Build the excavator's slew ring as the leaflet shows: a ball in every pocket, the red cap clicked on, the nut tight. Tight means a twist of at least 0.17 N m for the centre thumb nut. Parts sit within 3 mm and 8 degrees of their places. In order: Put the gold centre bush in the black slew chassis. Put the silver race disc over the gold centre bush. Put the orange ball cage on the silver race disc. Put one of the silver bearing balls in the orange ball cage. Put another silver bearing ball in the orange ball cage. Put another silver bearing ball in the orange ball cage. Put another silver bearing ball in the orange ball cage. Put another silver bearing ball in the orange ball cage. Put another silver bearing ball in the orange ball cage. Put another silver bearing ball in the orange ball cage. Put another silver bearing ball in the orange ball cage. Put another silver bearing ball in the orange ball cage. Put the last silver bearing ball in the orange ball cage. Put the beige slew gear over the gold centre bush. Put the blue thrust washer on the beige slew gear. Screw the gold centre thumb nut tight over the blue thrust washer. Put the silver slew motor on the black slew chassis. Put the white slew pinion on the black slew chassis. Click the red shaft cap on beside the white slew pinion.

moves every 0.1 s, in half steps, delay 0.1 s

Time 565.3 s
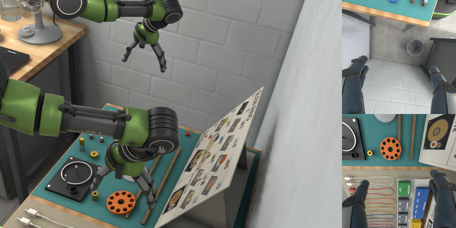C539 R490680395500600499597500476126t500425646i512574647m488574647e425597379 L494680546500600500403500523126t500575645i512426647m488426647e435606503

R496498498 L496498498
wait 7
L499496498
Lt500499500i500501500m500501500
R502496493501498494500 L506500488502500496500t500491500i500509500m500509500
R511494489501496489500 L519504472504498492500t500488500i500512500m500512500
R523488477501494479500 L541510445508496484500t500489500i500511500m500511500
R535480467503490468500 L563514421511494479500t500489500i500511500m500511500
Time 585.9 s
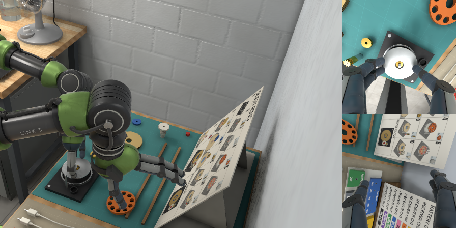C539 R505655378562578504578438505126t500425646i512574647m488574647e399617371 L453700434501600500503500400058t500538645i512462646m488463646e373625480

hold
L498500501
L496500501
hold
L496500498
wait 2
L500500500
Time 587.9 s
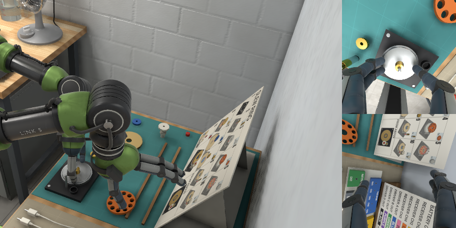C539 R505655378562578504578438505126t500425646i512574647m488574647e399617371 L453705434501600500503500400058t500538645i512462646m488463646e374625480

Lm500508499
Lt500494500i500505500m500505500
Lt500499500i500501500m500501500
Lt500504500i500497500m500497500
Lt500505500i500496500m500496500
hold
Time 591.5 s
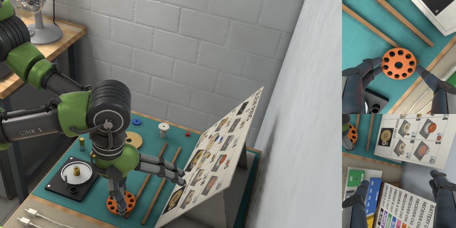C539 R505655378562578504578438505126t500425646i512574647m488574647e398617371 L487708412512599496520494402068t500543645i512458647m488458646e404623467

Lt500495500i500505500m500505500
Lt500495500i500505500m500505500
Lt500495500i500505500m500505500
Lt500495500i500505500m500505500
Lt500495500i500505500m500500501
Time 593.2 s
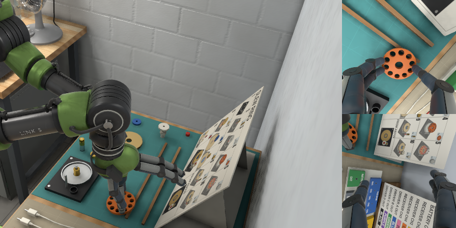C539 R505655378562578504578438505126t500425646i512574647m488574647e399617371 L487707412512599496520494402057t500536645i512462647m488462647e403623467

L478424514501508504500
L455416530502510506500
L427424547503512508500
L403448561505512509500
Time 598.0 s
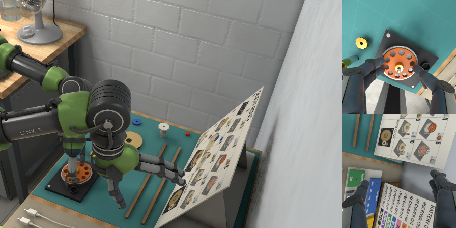C539 R505655378562578504578438505126t500425646i512574647m488574647e399617371 L453705434500600501504501400062t500540645i512461647m488461647e374625480

Li500498500
Lt500503500
L497492500t500501500i500501500
L498478501502498499500t500499500
L499462516500490500500t500491500i500508500m500508500
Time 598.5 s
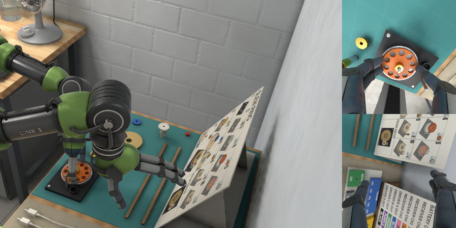C539 R505655378562578504578438505126t500425646i512574647m488574647e399617371 L453705434500600501505501400068t500544645i512459647m488459647e374625480

L501448537500476500500t500488500i500512500m500512500
L502446564500464500500t500488500i500512500m500512500
L502456587500458500500t500488500i500512500m500512500
L501474603500456500500t500488500i500512500m500512500
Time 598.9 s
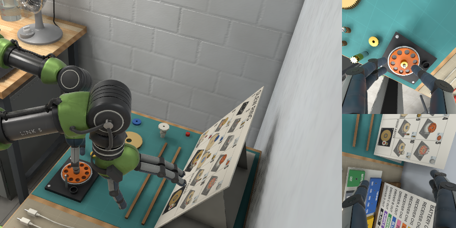C539 R505655378562578505578438505126t500425646i512574647m488574647e399617371 L454698439500600500515500401048t500534645i512469647m488468647e370625481

L502488610500454500500t500488500i500512500m500512500
L505496610502454499500t500498499i500502499m500502499
L503504612502454499500t500497499i500503499m500503499
L505514608502454499500t500499500i500501500m500501500
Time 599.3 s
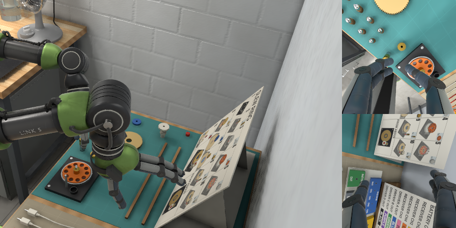C539 R504655378562578505578438505126t500425646i512574647m488574647e399617371 L454695456500600500539500408024t500521645i512481647m488480647e362623478

L503532599502454499500t500496500i500503500m500503500
L502542577503462500500
L501544550503472500500
L500536526t500501500
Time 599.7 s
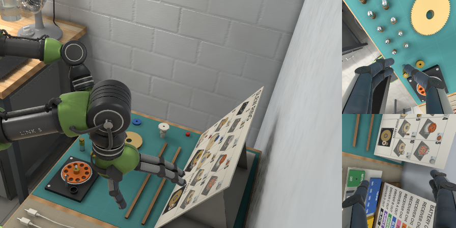C539 R505655378562578504578438505126t500425646i512574647m488574647e399617371 L455699472500600499561499421020t500519645i512482646m488482646e361623472

Lt500499500i500502500m500501500
Lt500500501i500501500
Lt500498500
Li500501500m500501500
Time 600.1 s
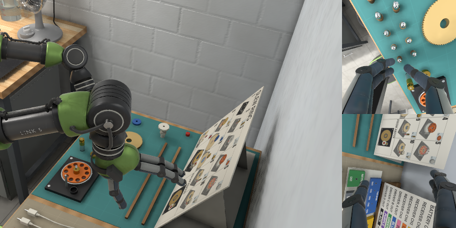C539 R505655378562578504578438505126t500425646i512574647m488574647e399617371 L455703475500600500566500425018t500519645i512483646m488483646e362623472

Lt500499500i500500501
L497502500
L499512498499498498500t500501500i500499500
L499524498
L499530498
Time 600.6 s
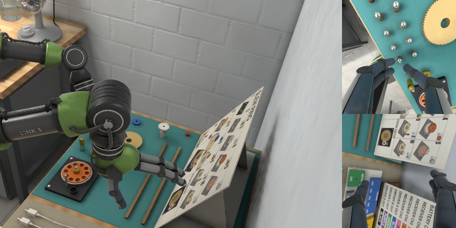C539 R505655378562578504578438505126t500425646i512574647m488574647e399617371 L455704475500600500566500425017t500518645i512483647m488483646e362623472

L497528500
L498518501
hold
hold
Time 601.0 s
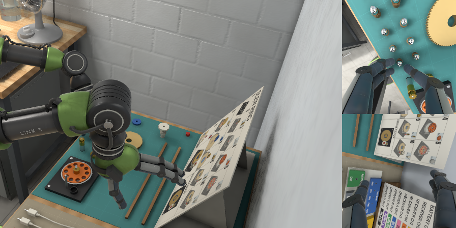C539 R505655378562578504578438505126t500425646i512574647m488574647e399617371 L455708475500600500567500425018t500518645i512483646m488483646e363623472

Lt500497500i500504500m500503500
Lt500496500i500505500m500504500
hold
Lt500496500i500505500m500504500
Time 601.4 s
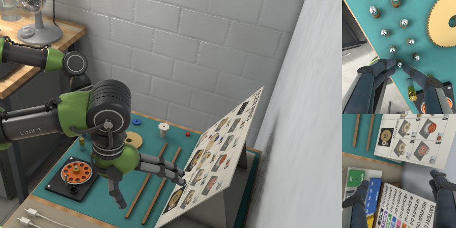C539 R505655378562578504578438505126t500425646i512574647m488574647e399617371 L455709475500600500567500425012t500516645i512486647m488486646e364623472

Lt500496500i500505500m500504500
Lt500496500i500505500m500504500
Lt500501500i500500499m500504500
Li500500499m500504500
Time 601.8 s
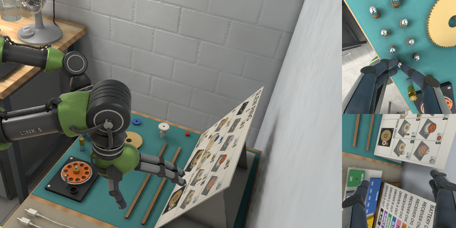C539 R505655378562578504578438505126t500425646i512574647m488574647e399617371 L455709475500600500567500425006t500513645i512489647m488490646e364623472

Lm500504500
Lm500502500
Lt500497499i500502499m500500499
hold
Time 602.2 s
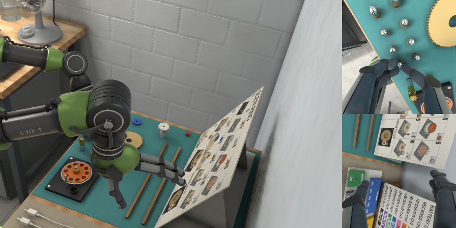C539 R505655378562578504578438505126t500425646i512574647m488574647e399617371 L455709475500600500567500425006t500514645i512488646m488494646e364623472

Lm500499500
hold
L497498500
L497488500
L498474497
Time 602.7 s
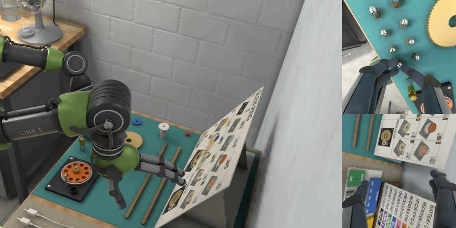C539 R505655378562578504578438505126t500425646i512574647m488574647e399617371 L455709475500600500567500425005t500513645i512489646m488493646e364623472

L496450485
L495432468i500502500
L489430437
R497498500 L486442407
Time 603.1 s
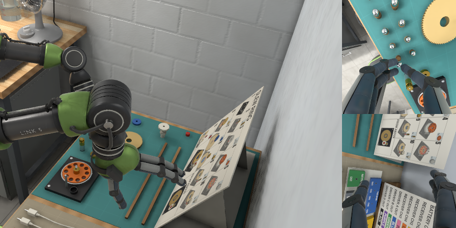C539 R505655378562578504578438505126t500425646i512574647m488574647e399617371 L455702474500600500567500425005t500513645i512489646m488493646e361623472

L485462383i500503499
L483480371
L484492365
L483500364
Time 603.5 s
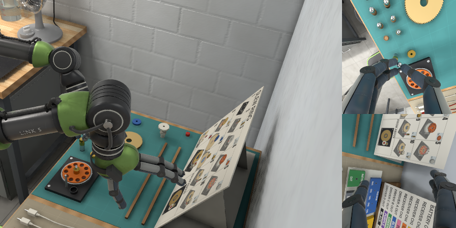C539 R504655378562578504578438505126t500425646i512574647m488574647e399617371 L453695457500600501567500425005t500513645i512489647m488493646e357622479

L482510367
L483520374
L486536397
L489546427
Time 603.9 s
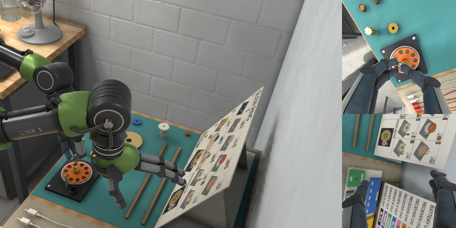C539 R505655378562578504578438505126t500425646i512574647m488574647e399617371 L451696436500600501566501425005t500513645i512489647m488493646e363623487

L492546461
L495536481
hold
hold
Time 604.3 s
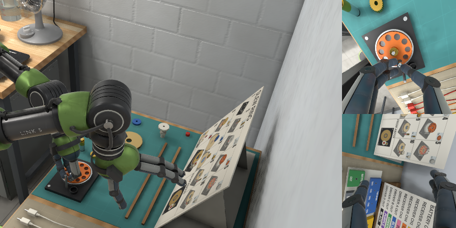C539 R505655378562578504578438505126t500425646i512574647m488574647e399617371 L449703426500600500567500425005t500513645i512489647m488493646e369624487

hold
hold
Lt500499500i500502499
Lt500499500i500501500
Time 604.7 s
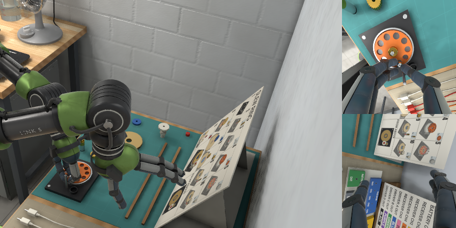C539 R505655378562578504578438505126t500425646i512574647m488574647e399617371 L449704426500600500567500425005t500513645i512489647m488493646e369624487

Lt500501500i500499500m500499500
Lt500502500i500497500m500497500
Lt500503500
Lt500502500
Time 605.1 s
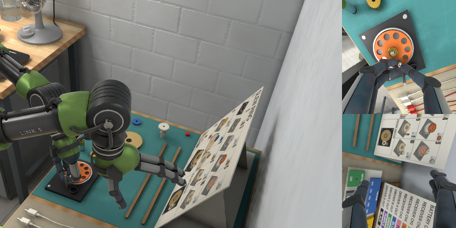C539 R505655378562578504578438505126t500425646i512574647m488574647e399617371 L449704426500600500567500425008t500514645i512487647m488491646e369624487

L498498501t500503500i500496500m500493500
L498486501
L499474508
L503458530
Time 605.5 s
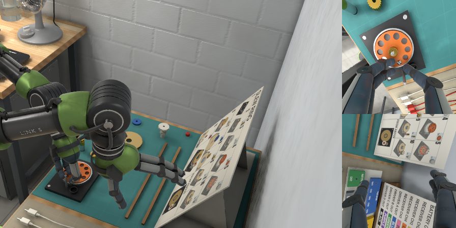C539 R505655378562578504578438505126t500425646i512574647m488574647e399617371 L450703426500600500567500425015t500517645i512484647m488485646e369624487

L505452559m500498501
L512460590
L513474611t500501500
L517486623
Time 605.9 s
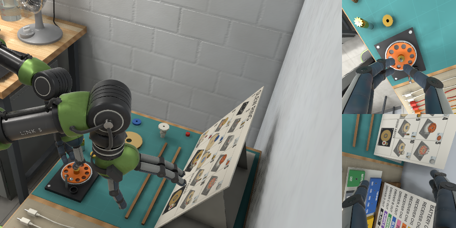C539 R505655378562578505578438505126t500425646i512574647m488574647e399617371 L451697436500600500567499425017t500517645i512483647m488483647e364623487

L518494628
L518498628
L517500629
L517502629
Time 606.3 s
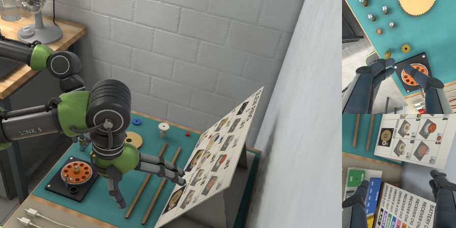C539 R505655378562578504578438505126t500425646i512574647m488574647e399617371 L454696456500600499567499425018t500518645i512483647m488483647e358622480

L517506626
L515520617
L513532601
L508538569
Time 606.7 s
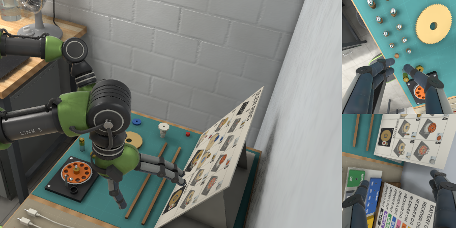C539 R505655378562578504578438505126t500425646i512574647m488574647e399617371 L457697476501600499567499425018t500518645i512483647m488483647e361623472

L504536540
L499526516
hold
hold
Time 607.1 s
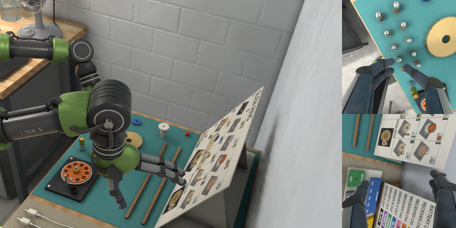C539 R505655378562578504578438505126t500425646i512574647m488574647e399617371 L458703483500600499566499425018t500518645i512483647m488483647e367624470

hold
hold
L500512500
L500524500501500502500
L499530498
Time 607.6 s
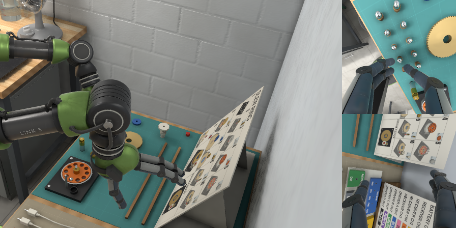C539 R505655378562578504578438505126t500425646i512574647m488574647e399617371 L458704484500600500567500425018t500518645i512483647m488483647e367624470

L499528498
L497518500
hold
L497502500
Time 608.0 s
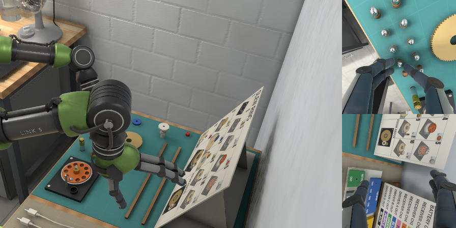C539 R505655378562578504578438505126t500425646i512574647m488574647e399617371 L458708483500600500566501425018t500518645i512483647m488483647e369624471

Lt500497501i500504500m500505500
Lt500496501i500505500m500506500
Lt500495500i500505500m500506500
Lt500494500i500505500m500506500
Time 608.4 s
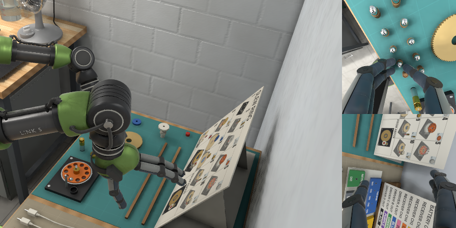C539 R505655378562578504578438505126t500425646i512574647m488574647e399617371 L458709483500600500567501425013t500516646i512485647m488486647e369624471

Lt500494500i500505500m500506500
Lt500499500i500505500m500506500
Lt500498499i500502499m500502499
Lt500497498i500503498m500501499
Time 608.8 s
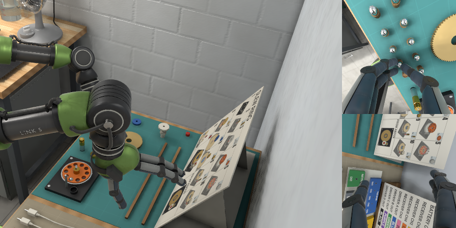C539 R505655378562578504578438505126t500425646i512574647m488574647e399617371 L458709483500600500566501425004t500512646i512489648m488493647e369624471

Lt500496498
Lt500495499i500504499m500501500
L497496500t500496499
L497488500500502500500
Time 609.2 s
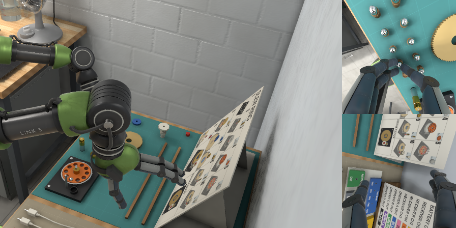C539 R505655378562578504578438505126t500425646i512574647m488574647e399617371 L458709483500600500566501425003t500511645i512489647m488494646e369624471

L497474500
L499448498501510502500
L498426491502516503500
L495424458502526503500
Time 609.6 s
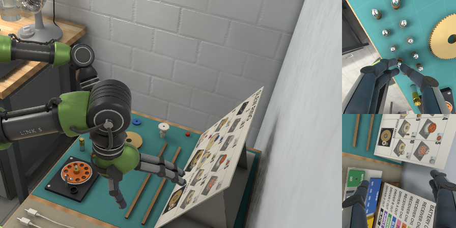C539 R505655378562578504578438505126t500425646i512574647m488574647e399617371 L458705483499600500565501424002t500511646i512488648m488495646e368624471

L493440422504530505500
L490464389504532505500
L489482372505534506500
L488494365504534505500
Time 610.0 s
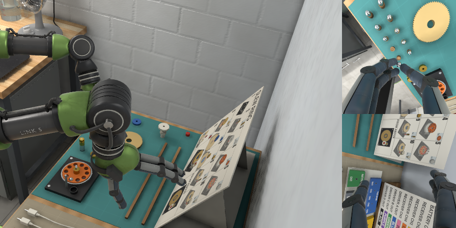C539 R505655378562578504578438505126t500425646i512574647m488574647e399617371 L457695474497600503553504415002t500511646i512488648m488495646e365624473

L488498365502534506500
L487500363502534506500
L489502362502534506500
L488510365502534506500
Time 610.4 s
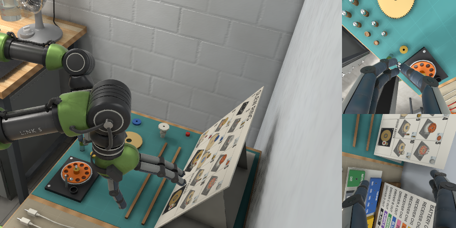C539 R505655378562578504578438505126t500425646i512574647m488574647e399617371 L456694452495600507535508407002t500511646i512488648m488495646e368624479

L489522372501532504500
L489536397501528504500
L492548428501522504500
L495544461500514503500
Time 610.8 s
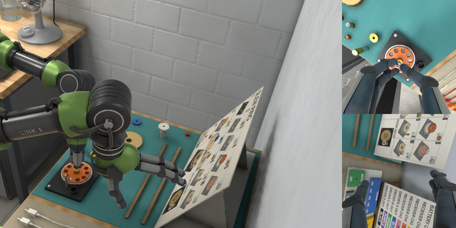C539 R505655378562578504578438505126t500425646i512574647m488574647e399617371 L454697431494599510517511402002t500511646i512488648m488495646e377625480

L498534481498508501500
L498520494
hold
hold
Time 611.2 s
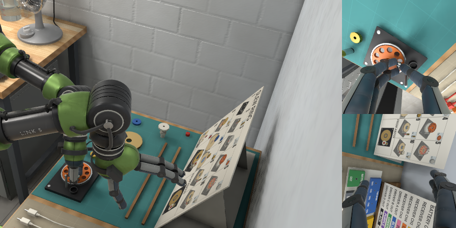C539 R505655378562578504578438505126t500425646i512574647m488574647e399617371 L454704426493599511511512401002t500511646i512488648m488495646e382626478

hold
hold
hold
hold
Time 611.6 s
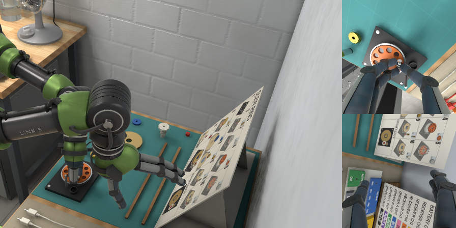C539 R504655378562578504578438505126t500425646i512574647m488574647e399617371 L454704426493599510511511401002t500511646i512488648m488495646e382626478

hold
hold
Lt500499500i500503499
Lt500501500i500501500
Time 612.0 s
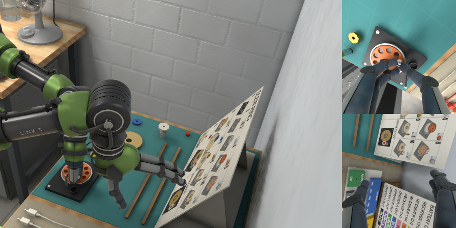C539 R505655378562578504578438505126t500425646i512574647m488574647e399617371 L454704426493599510511511401002t500511646i512488648m488495646e382626478

Lt500502500i500498500m500498500
Lt500503500i500497500m500497500
Lt500504500i500496500m500495500
Li500496500m500495500
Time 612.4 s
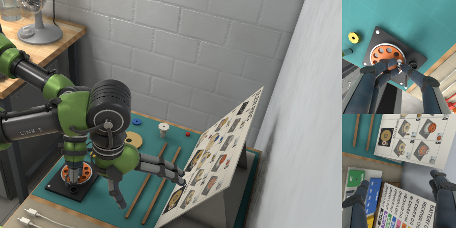C539 R505655378562578504578438505126t500425646i512574647m488574647e399617371 L454704426493599510511511401006t500513646i512487648m488494646e382626478

Li500498499m500494500
hold
L498492501
L498478501
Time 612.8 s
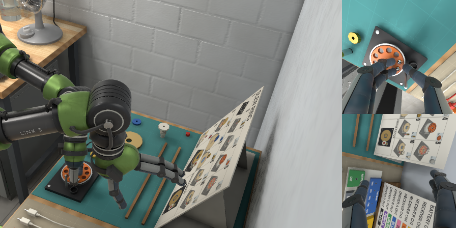C539 R505655378562578504578438505126t500425646i512574647m488574647e399617371 L454704426493599510511511401013t500516646i512484647m488488646e382626478

L500458510499498498500t500502499i500498500m500496500
L501440527499494498500i500499500
L503440556498490497500t500502500
L506458589498488497500
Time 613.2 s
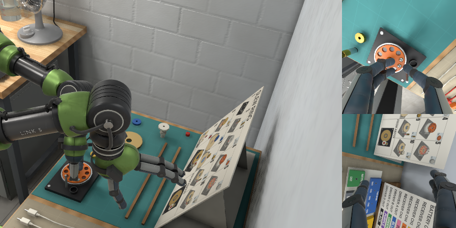C539 R505655378562578504578438505126t500425646i512574647m488574647e399617371 L454699428494599510512510401017t500517645i512483647m488484646e380626479

L510478614496488495500
L511492628496488495500
L512498633496486495500
L512500633496486495500
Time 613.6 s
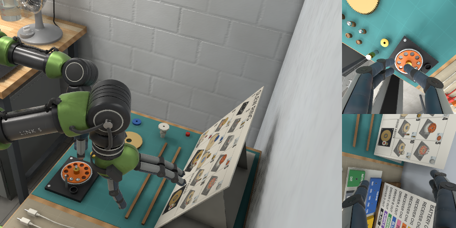C539 R504655378562578505578438505126t500425646i512574647m488574647e399617371 L456693444495600507519508402018t500519646i512483647m488483646e372625479

L512500633498486497500
L512500633498488497500
L512502633498488497500
L512506633496488495500
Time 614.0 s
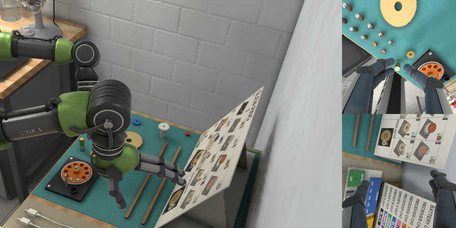C539 R505655378562578505578438505126t500425646i512574647m488574647e399617371 L458693465497600503527504404018t500519646i512483647m488483646e370625475

L510520624496486495500
L509538609498488497500
L507550583500490497500
L504550550
